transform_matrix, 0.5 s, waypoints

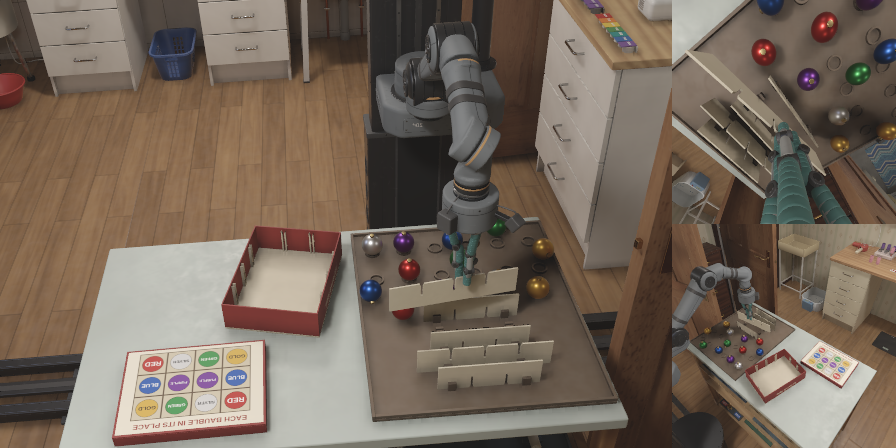R 665 -8 146, 1 0 -100, -99 -13 -1, 8. Base. Camera 1797 -290 1164, -79 3 -61, 7 100 -4
matrix: 0.130 -0.991 0.007 0.665 -0.991 -0.130 0.000 -0.008 0.001 -0.007 -1.000 0.146; gripper: 0.008
base: 0.000 0.000 0.000

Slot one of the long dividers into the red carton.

matrix: 0.633 -0.774 0.006 0.577 -0.774 -0.633 -0.004 -0.185 0.007 -0.002 -1.000 0.157; gripper: 0.006
